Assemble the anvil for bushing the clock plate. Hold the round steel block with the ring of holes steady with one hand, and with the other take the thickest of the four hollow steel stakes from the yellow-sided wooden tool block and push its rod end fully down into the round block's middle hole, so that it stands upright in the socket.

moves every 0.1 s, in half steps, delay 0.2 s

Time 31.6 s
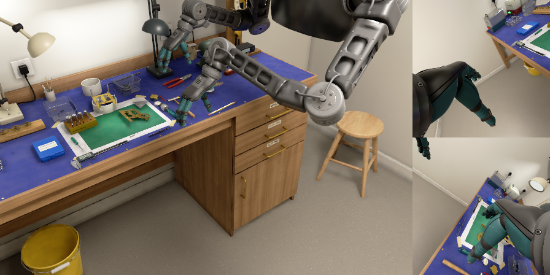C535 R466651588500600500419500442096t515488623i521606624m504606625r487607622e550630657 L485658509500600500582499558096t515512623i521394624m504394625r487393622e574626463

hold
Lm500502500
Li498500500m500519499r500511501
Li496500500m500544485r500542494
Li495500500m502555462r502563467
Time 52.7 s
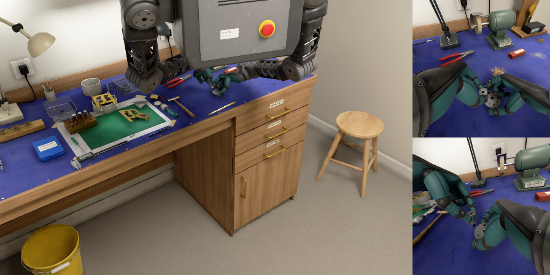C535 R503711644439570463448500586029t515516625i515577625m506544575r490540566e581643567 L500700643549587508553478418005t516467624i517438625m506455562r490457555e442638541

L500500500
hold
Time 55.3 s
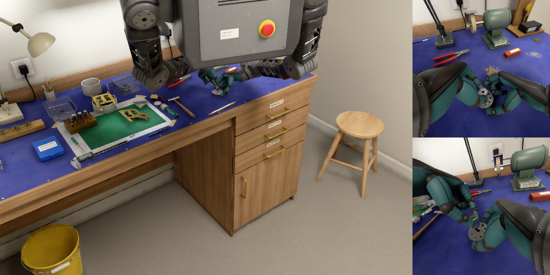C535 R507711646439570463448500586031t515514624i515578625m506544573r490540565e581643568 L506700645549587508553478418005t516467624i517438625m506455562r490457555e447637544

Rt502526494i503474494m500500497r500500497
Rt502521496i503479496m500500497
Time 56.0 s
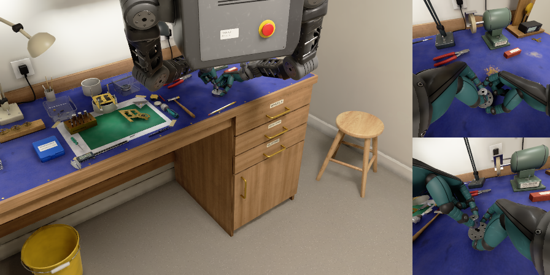C535 R507711646439570463448500586031t515515624i515578625m506544567r490540559e581643568 L506700645549587508553478418005t516467624i517438625m506455562r490457555e447637543

Ri501491499m500501498r500501499 L501506502
Rr500501499 L501506502
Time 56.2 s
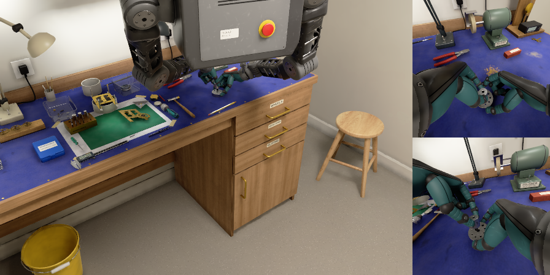C535 R507711646439570463448500586031t515515624i515578626m506544565r490541557e581643568 L506701645549587508553478418005t516467624i517438625m506455562r490457555e447637544

Rt500510499i501489499r500501499 L500506500
Rt500512498i501488498r500501499 L500506500
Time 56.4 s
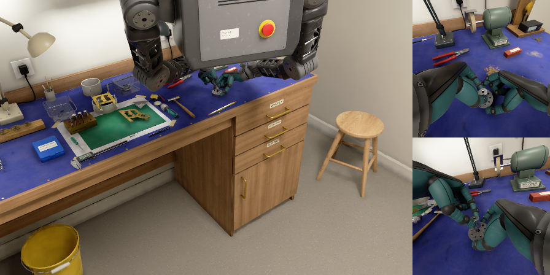C535 R507711646439570463448500586031t515515624i515578626m506544563r490542557e581643568 L506702645549587508553478418005t516467624i517438625m506455562r490457555e448637544

L498504501498498501500
L498502504
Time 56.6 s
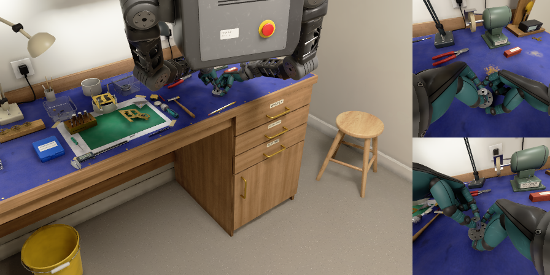C535 R507711646439570463448500586032t515515624i515578626m506545563r490543556e581643568 L506702645549587508553478418005t516467624i517438625m506455562r490457555e448637544

Rt501514498i501486498 L498502504
Rt501516498i502484498 L497502502
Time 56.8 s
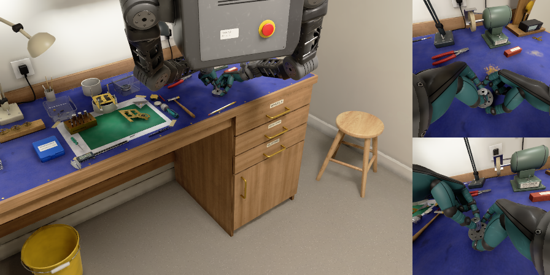C535 R507711646439570463448500586031t515515624i515578625m506545563r490543556e581643568 L506703645549587508554478419005t516467624i517438625m506455562r490457555e448637544

Rt501517498 L498502501
hold
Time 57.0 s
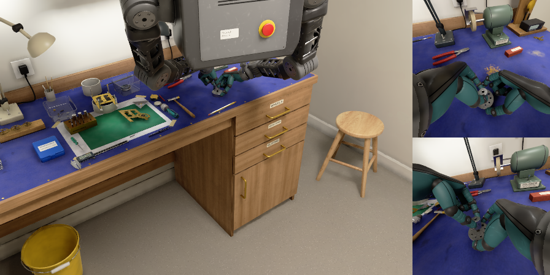C535 R507711646439570463448500586031t515515624i514578625m506545563r490543556e581643568 L506703646549587508554477419005t516467624i517438625m506455562r490457555e449637544

Rt501515498
Rt501513498i501486498 L500500500503500501500
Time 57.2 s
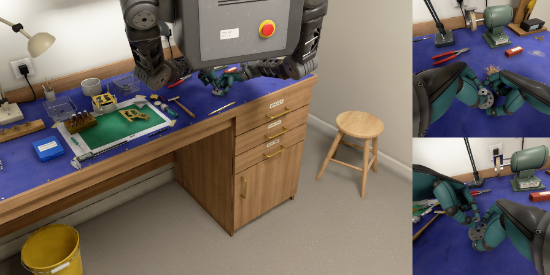C535 R507711646439570463448500586031t515515624i515578626m506545563r490543556e581643568 L506703646549587508554477419005t516467624i517438625m506455562r490457555e449637545

Rt501512498i501487498 L501500497508500504500
Ri501488498 L501500494512500507500
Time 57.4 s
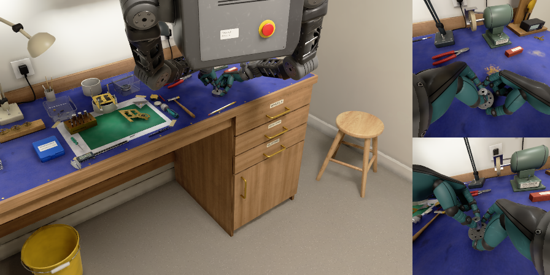C535 R507711646439570463448500586031t515515624i515578626m506545563r490543556e581643568 L505703646549587508554478419005t516467624i517438625m506455562r490457555e449637544

Rt501511499 L503500493513500508500e493508490
Rt501512499i501487498 L504502495514500507500
